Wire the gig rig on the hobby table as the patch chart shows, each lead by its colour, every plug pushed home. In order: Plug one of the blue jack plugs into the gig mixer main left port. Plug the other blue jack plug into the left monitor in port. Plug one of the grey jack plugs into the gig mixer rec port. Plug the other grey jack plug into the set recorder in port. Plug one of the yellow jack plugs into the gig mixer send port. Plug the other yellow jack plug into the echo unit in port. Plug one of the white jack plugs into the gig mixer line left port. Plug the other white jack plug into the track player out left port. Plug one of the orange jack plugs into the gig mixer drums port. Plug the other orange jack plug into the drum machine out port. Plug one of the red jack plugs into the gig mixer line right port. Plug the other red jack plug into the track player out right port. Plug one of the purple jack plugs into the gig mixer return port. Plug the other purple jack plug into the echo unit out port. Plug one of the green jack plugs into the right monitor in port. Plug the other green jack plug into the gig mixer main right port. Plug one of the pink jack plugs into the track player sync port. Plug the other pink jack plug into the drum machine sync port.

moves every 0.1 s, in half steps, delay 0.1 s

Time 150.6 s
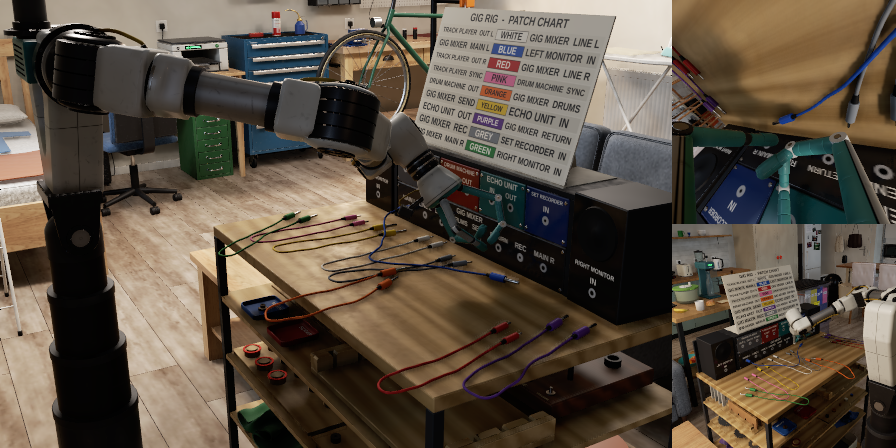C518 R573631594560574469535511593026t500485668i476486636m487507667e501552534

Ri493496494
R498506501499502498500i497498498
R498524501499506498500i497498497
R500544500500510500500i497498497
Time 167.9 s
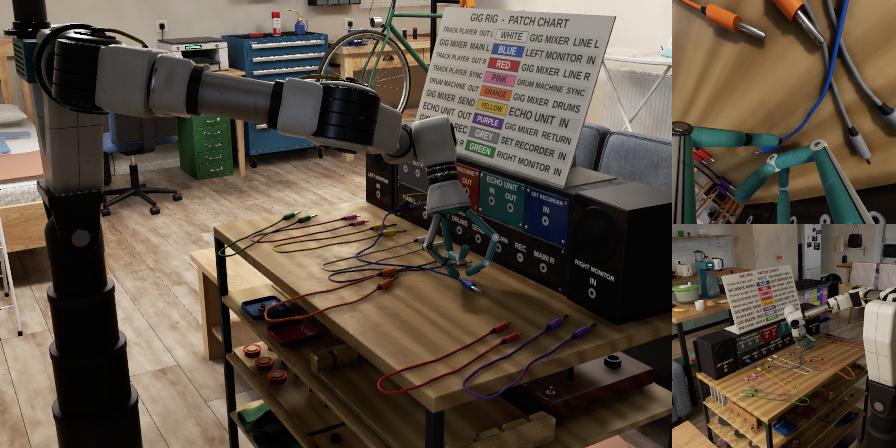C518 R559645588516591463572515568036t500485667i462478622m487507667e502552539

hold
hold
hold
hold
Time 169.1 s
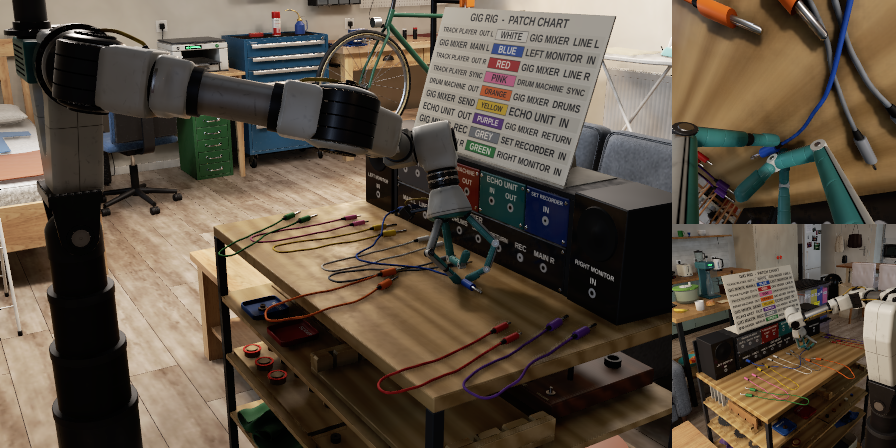C518 R559646587516591463572515568032t500488670i462478622m490506670e501552538

Rt500502502m503498502
Rt500502502m504498500
Rt500502502m504498500
Rt500502502m504497499
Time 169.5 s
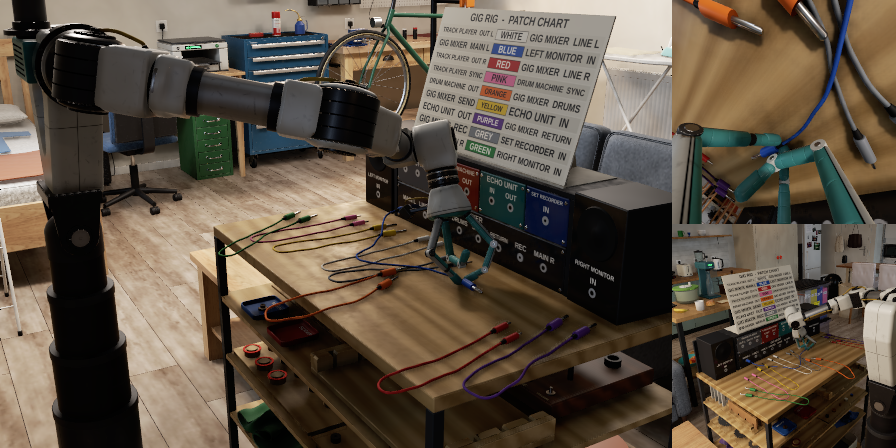C518 R559645587516591463572515568028t500489673i462478622m494504672e501552538

Rt500502502
Rm503497498
Rt500502502
hold
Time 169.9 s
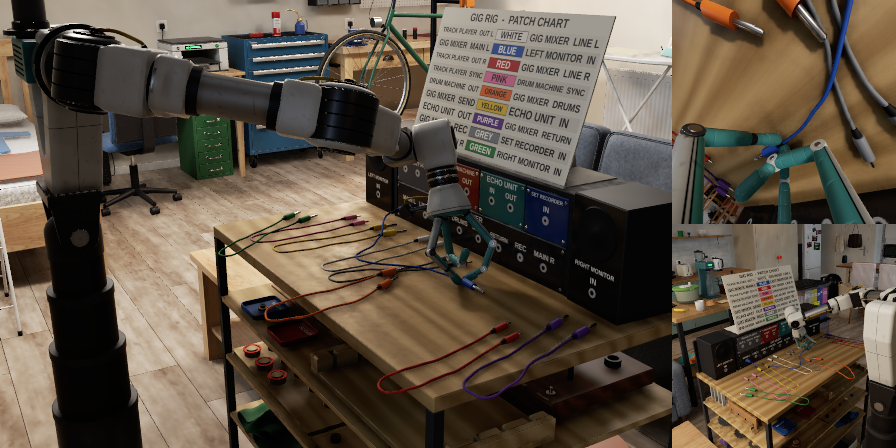C518 R559645588516591463572515568028t500490675i462478622m494505672e501552539

hold
Rt500502500
hold
hold
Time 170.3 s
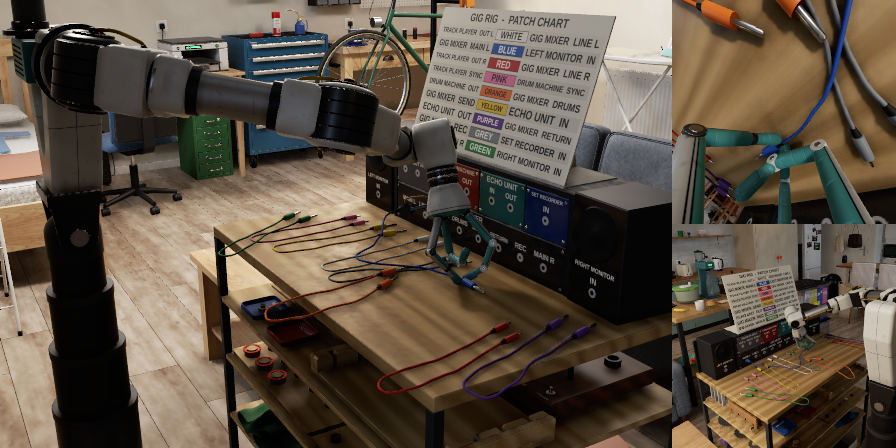C518 R559645588516591463572515568028t500490675i462478622m494505672e501552539

R499502498
R499498498
R499488498
R497470499
R494442501500498500500
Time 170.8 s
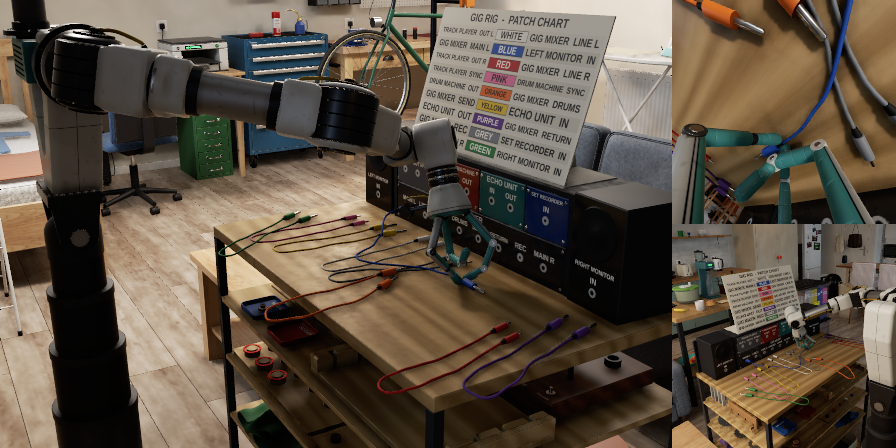C518 R559644587516591463572515568028t500490676i462478622m494505672e502552538

R490414503500494500500m502497499
R484388508500486500500t500503499e504446473
R479370508500480500500m501497499e503438467
R474358511500474500500e502436468
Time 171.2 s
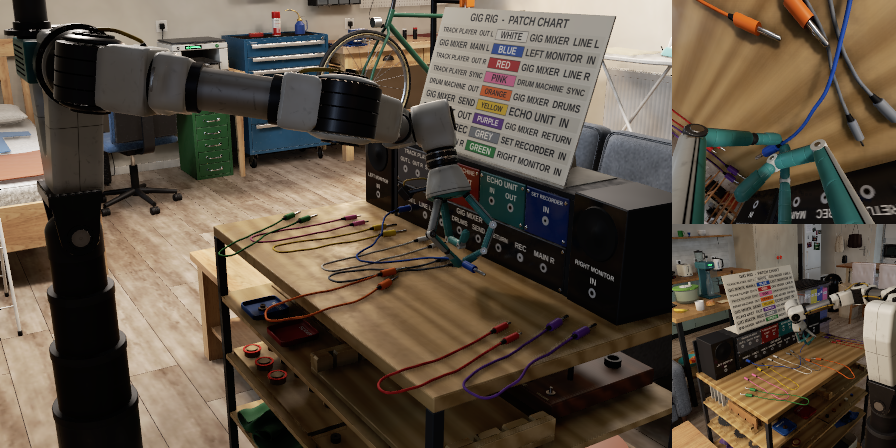C518 R558631588518592464569515571028t500490676i462478622m494505673e502544533

R471354510500472500500e499436467
R471352510500472500500e497436468
R471350510500472500500e496434475
R470350511499472503500e495434478
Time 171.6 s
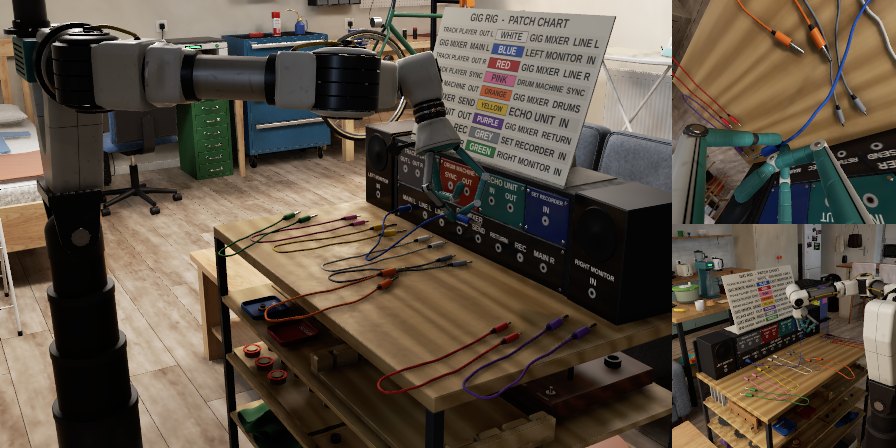C518 R554608590524592468557514581028t500490676i462478622m494505673e502533528

R471348513499472503500e491418482
R470352511498472501500e487408484
R468360516500472500500e483398489
R456382529500470500500e484416495
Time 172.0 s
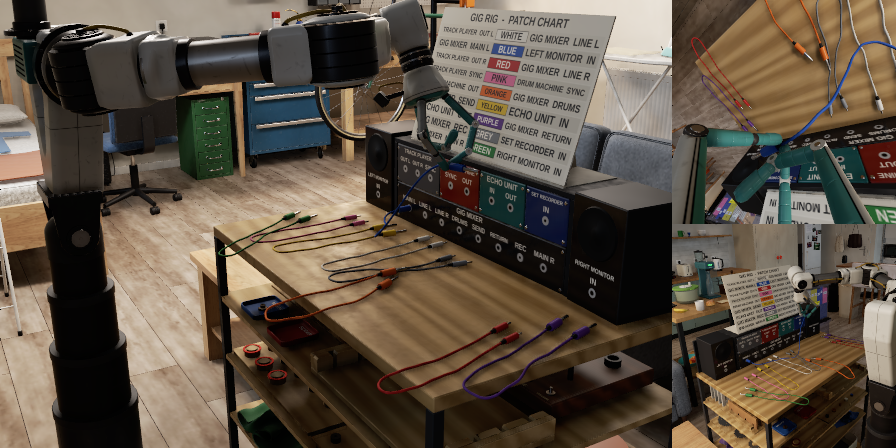C518 R550584592528592472543514589028t500490676i462478622m494505673e500519525

R443416547501470502500e486426507
R425460569501470502500e492446524
R413494589501472502500e499466543
R402516599501472502500e505486554
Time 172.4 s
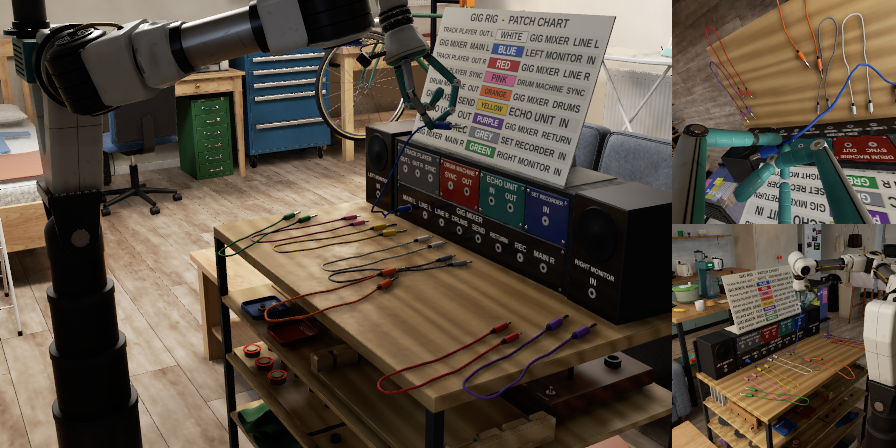C518 R542572600532592477527514595028t500490676i462478622m494505673e498508528

R399526605501472502500e508496563
R397528606500472500500
R397530606501470502500
R397530606501470502500
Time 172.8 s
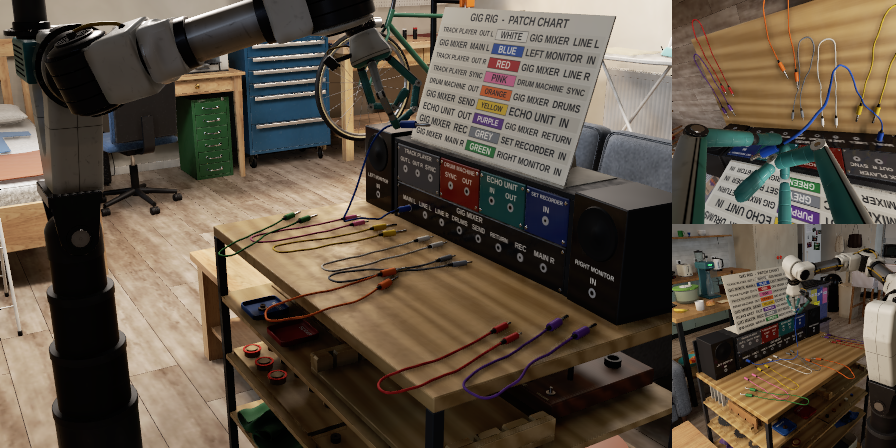C518 R526576617535592483512514598028t500490676i462478622m494505673e499508540

R397530606501470502500
R397530606501470502500e498504589
R397530606503472501500
R397528606503472501500
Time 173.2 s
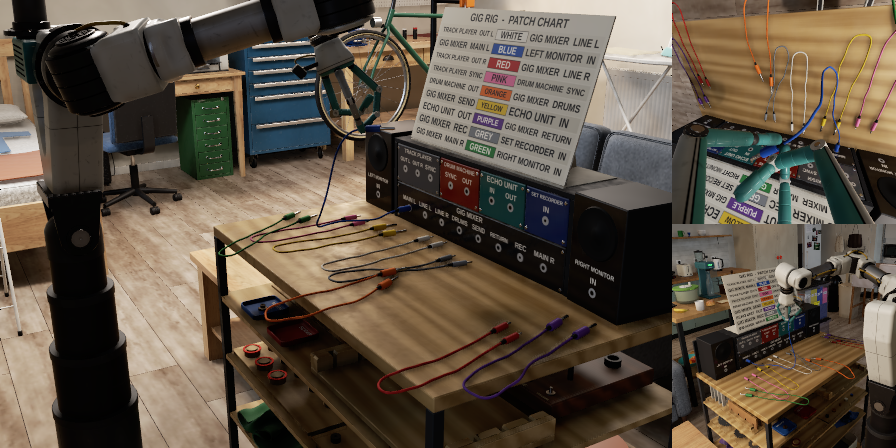C518 R510581635537592489495514599028t500490676i462478622m494505673e499508555

R397530606503470501500
R397530606501470502500
R400530607501470502500e478516601
R404532607502470499500e472514600
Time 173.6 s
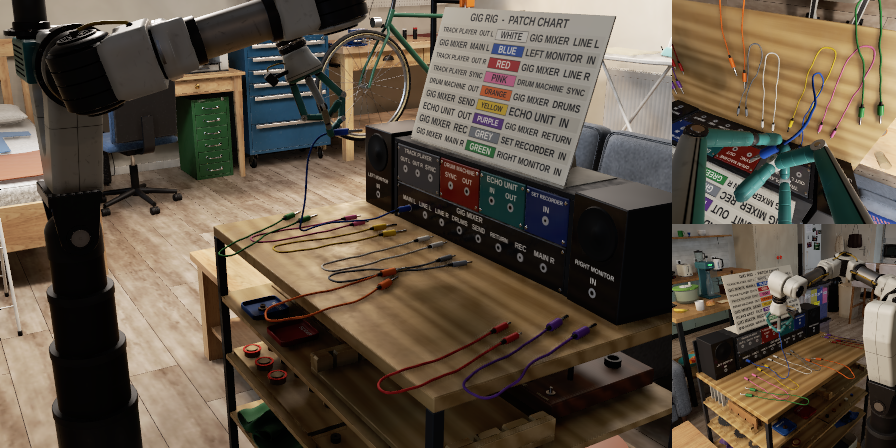C518 R494586652538592495479513597028t500490676i462478622m494505673e496511572

R420540604502470499500
R451556597503470501500
R486572590503472501500
R520590584503472501500e496578540
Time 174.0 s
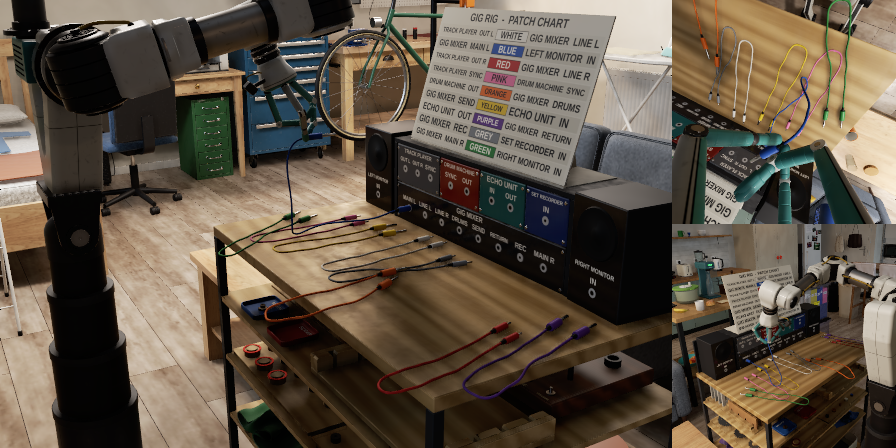C518 R482595671538593503462513592028t500490676i462478622m494505673e492515586

R541598580503470501500
R552606579503470501500
R556606579502470499500
R558606578502470499500
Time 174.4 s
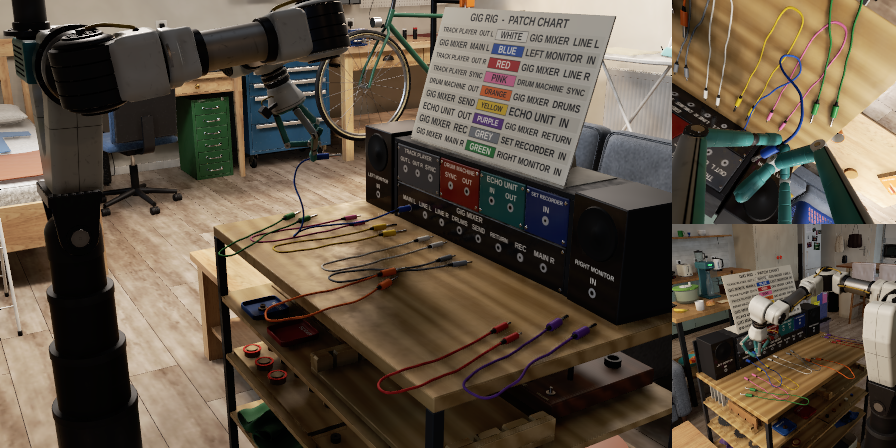C518 R490612685536593509448512584028t500490676i462478622m494505673e491528592

R559604580504470498500
R562598578504472498500e476564537
R562588574504474498500e472558541
R560572564502480499500
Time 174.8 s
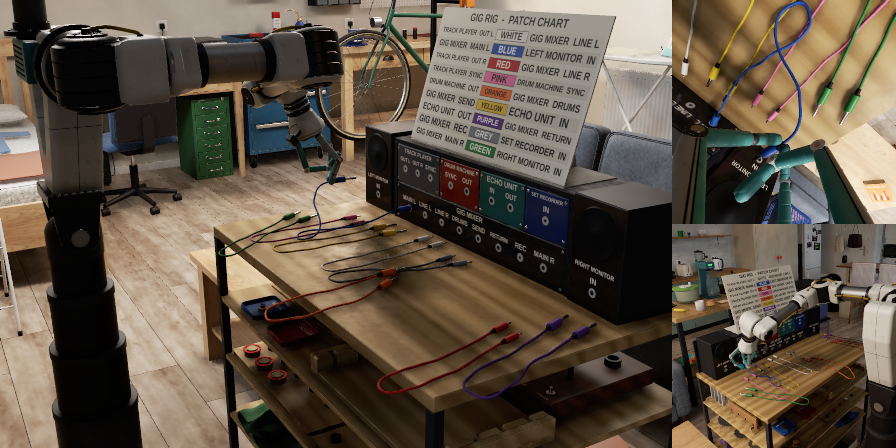C518 R498627697534593514436512576028t500490676i462478622m494505673e487539599

R551556551502486499500
R537536533
R523522518
R511510508
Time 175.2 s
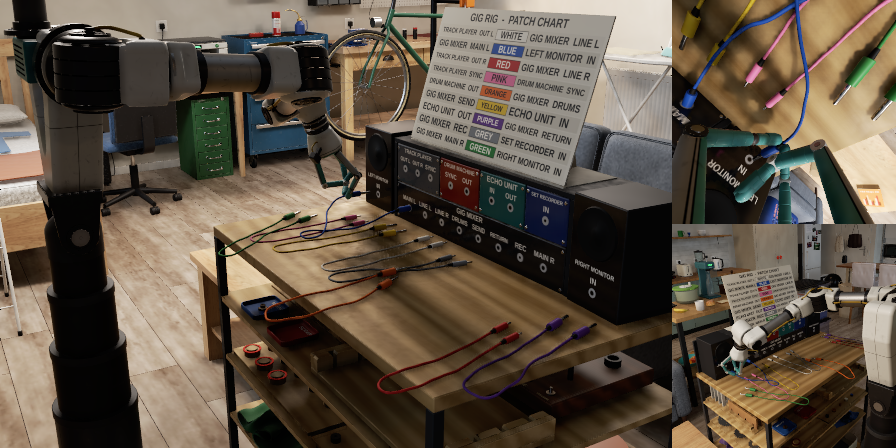C518 R507636705533593517431512571028t500490676i462478622m494505673e483545603

hold
R501498502502498499500
R498498501
hold
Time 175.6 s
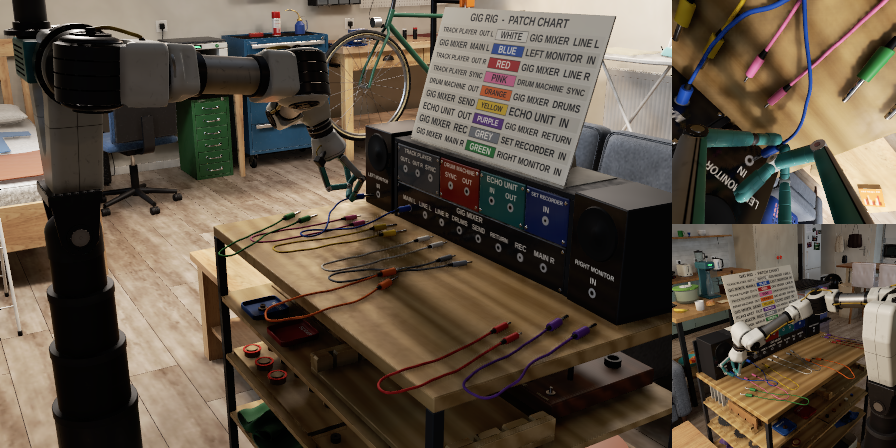C518 R508637705533593518430511571028t500490676i462478622m494505673e483545603

hold
hold
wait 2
R501498502
R505498502497496499500
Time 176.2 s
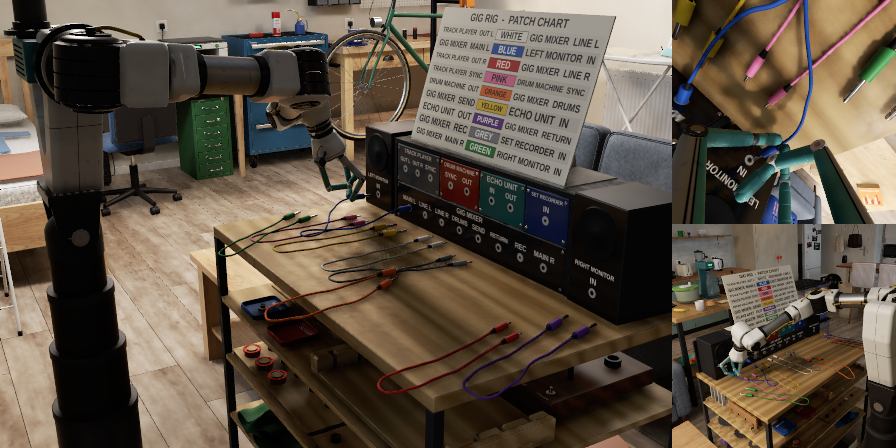C518 R508637705533593518430511570028t500490676i462478622m494505673e483545603

R508498503
R511498503497496499500
R511498503
R509498504
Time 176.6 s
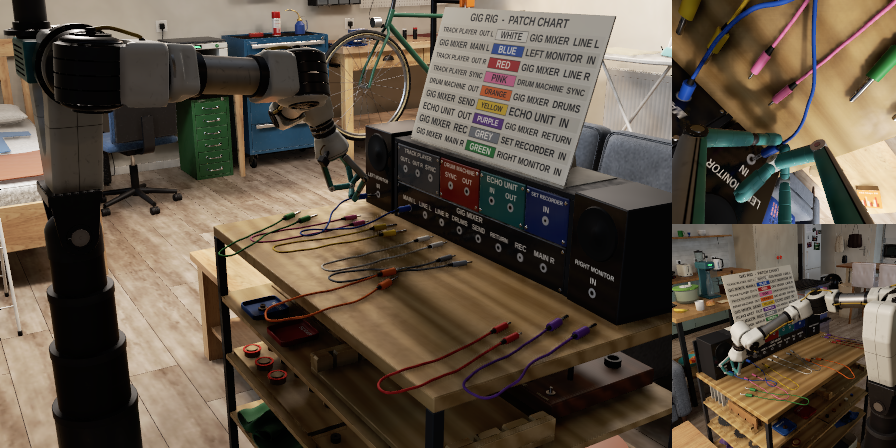C518 R510637706533593517429512569028t500490676i462478622m494505673e483546604

R509498504
R510498506
R507498505
R505498504
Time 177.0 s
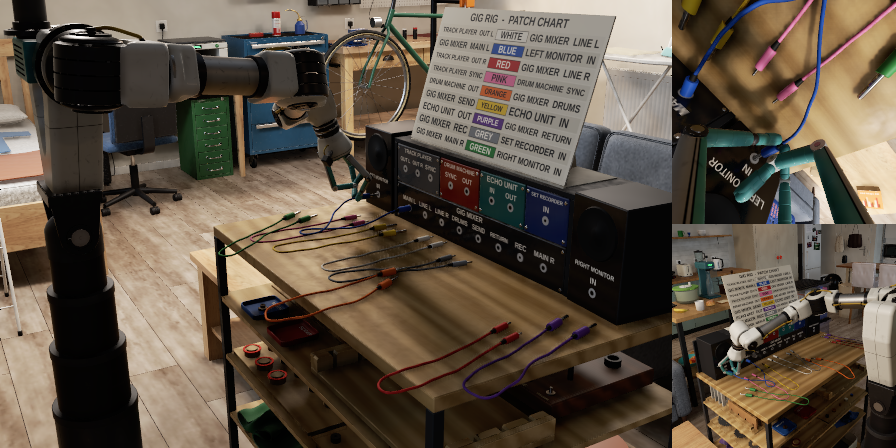C518 R512637707533593517428512569028t500490676i462478622m494505673e482546605

hold
hold
R498496501
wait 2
R501498502
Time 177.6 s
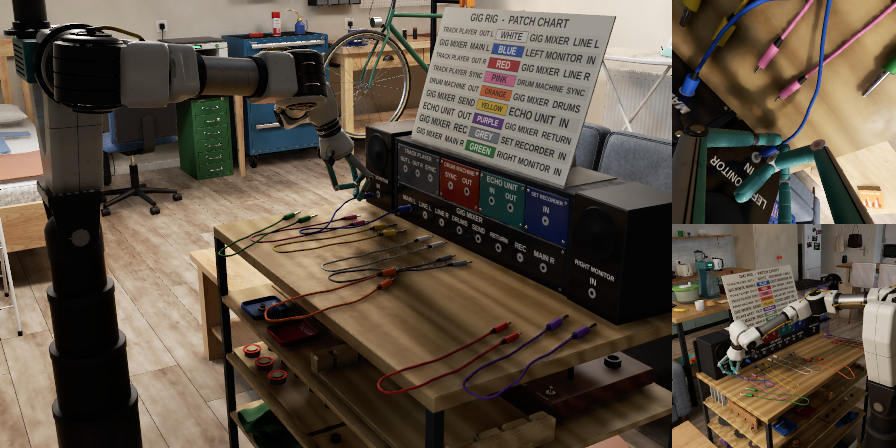C518 R512637707533593517428512569028t500490676i462478622m494505673e482546605

R504498503
R507498505
R510498506
R513498507
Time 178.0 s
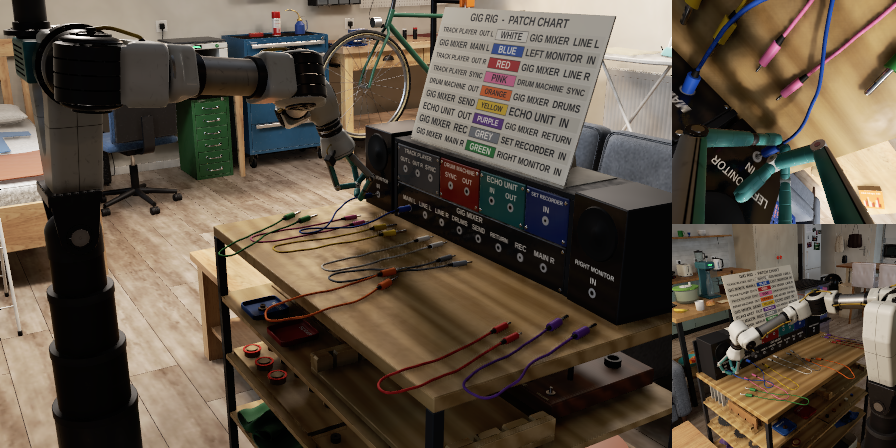C518 R513637708533593517428512569027t500491675i462478622m495505672e481547606

R513498507
R515498508
R515498508
R513498507
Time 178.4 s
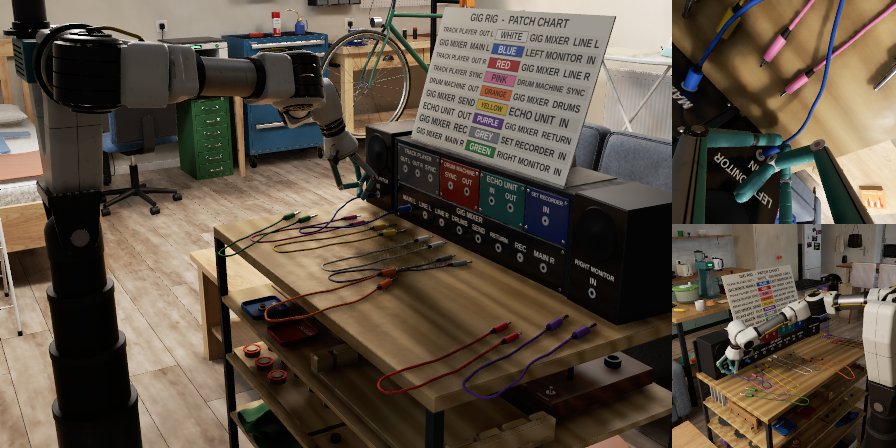C518 R515637709533593517428512569027t500491675i462478622m496506672e480547607

R515496508t500501500
R518496509
R518496509
R518496509
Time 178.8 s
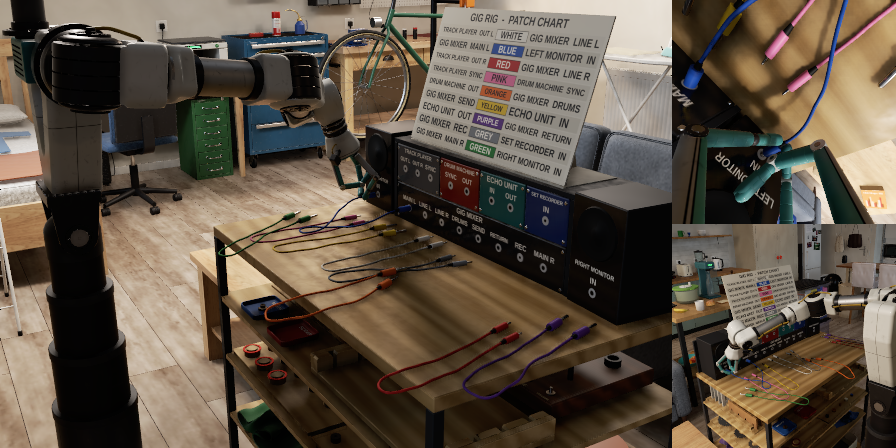C518 R516637709533593517429512569027t500491675i462478622m496506672e479548608

R515498508
R510496506
hold
R503496501
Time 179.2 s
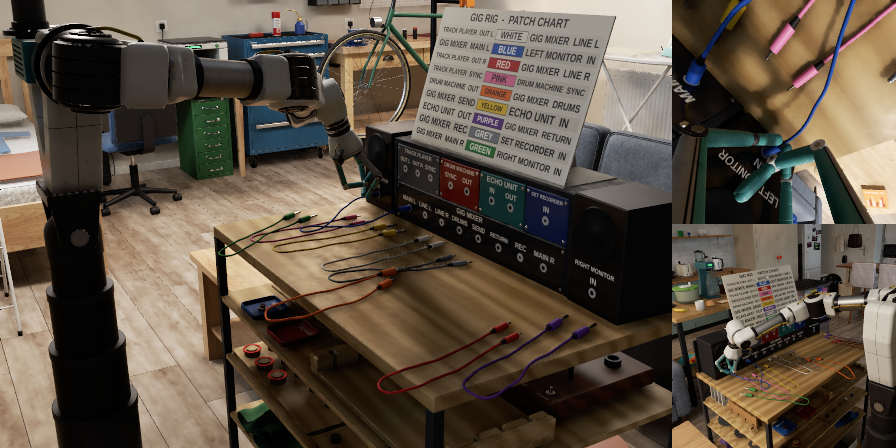C518 R518638710533593517429512569027t500491675i462478622m496506672e478548609

R497496499
R495496498
R492498497
hold
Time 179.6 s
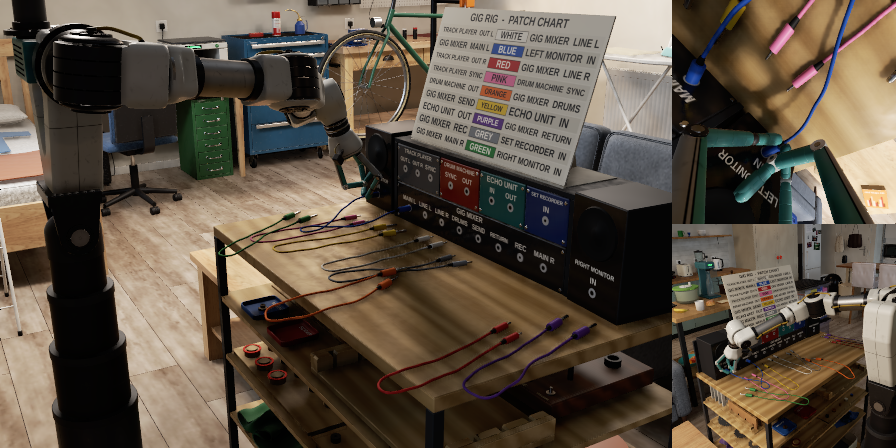C518 R517637710533593518429512569027t500490676i462478622m495505673e479548608

R494498496
hold
Rm502497498
hold
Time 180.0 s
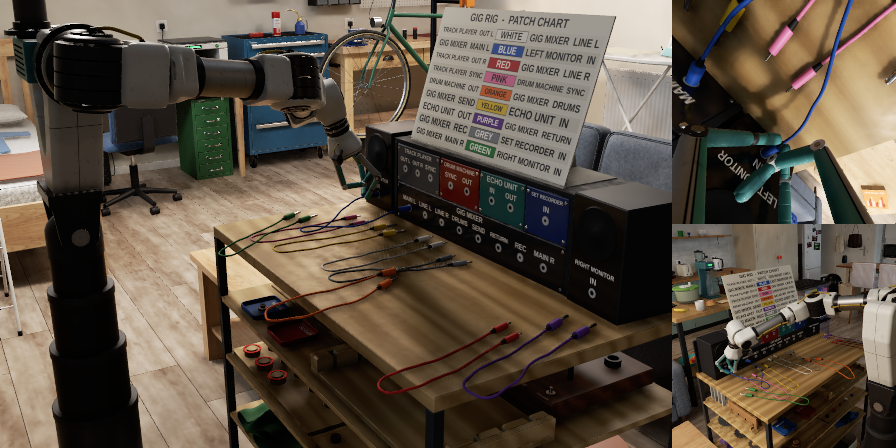C518 R517638709533593517428512569028t500490676i462478622m494505673e479548608

R496496500
hold
Rt500509490i515508524m504496494
Rt500504489i536521538m500498493
Rt500497489i541524535m494501492
R493494499t500493493i531518521m492501493
